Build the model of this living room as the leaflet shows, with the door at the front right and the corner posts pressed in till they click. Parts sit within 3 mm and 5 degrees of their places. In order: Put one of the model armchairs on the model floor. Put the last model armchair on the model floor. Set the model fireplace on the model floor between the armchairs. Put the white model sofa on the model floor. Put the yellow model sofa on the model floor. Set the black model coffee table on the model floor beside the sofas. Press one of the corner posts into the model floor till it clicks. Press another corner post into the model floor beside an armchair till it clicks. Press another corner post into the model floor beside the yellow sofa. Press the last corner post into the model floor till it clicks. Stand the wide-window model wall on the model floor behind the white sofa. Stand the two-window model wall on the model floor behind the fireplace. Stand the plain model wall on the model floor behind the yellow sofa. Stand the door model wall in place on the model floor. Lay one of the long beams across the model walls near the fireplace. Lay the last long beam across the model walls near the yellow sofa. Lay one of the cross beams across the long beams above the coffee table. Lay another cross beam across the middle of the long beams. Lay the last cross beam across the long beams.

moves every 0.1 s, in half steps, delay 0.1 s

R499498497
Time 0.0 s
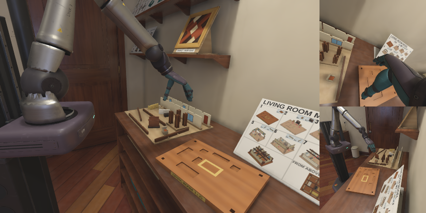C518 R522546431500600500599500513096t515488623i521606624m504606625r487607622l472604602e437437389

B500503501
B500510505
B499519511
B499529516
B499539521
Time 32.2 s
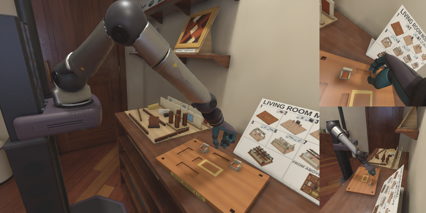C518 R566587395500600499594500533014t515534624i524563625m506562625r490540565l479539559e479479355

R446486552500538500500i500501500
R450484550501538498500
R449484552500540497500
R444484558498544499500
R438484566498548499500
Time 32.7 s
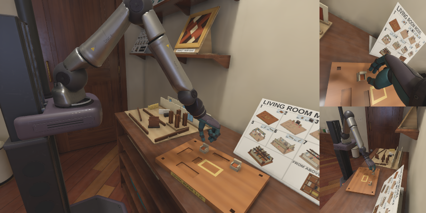C518 R555586406500600500600500508017t515531624i523563625m506563625r490540566l479539560e481460399

R434484571498550499500
R432486574498550499500
R432488574497550500500
R431490575497550500500
R432490576499550502500
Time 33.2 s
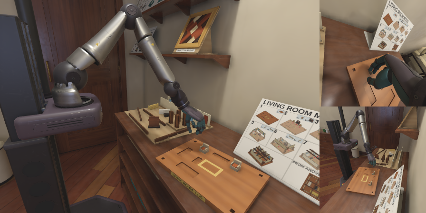C518 R542583420500600500597500474017t515531624i523563625m506563625r490540566l479539560e468459438

R431490578500550500500
R429492577500550500500
R429492577500548500500
R432492576500548500500e394538580
R432490576500548500500e402536563
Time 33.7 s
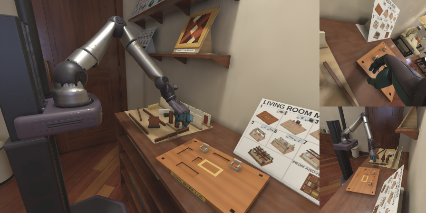C518 R529582436500600500582500443017t515531624i523563625m506563625r490540566l479539560e447466463

R432490574500550500500e411534552
R432490574499550502500e418532543
R431492575499550502500e428532537
R431492575499550502500
R431490575500550500500
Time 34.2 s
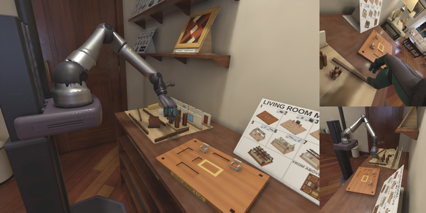C518 R515580451500600500559500419017t515531624i523563625m506563625r490540566l479539560e429472474

R432490574500550500500
R433492572500548500500
R434494571500548500500
R437494567502546501500
R442496561502542501500
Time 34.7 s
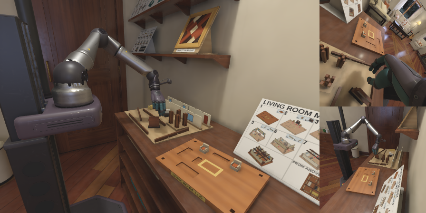C518 R503579464501600499532499405017t515531624i523563625m506563625r490540566l479539560e419478478

R451500553502536501500
R462504539502526501500
R476510524499516502500
R486512512
R493510505500504500500
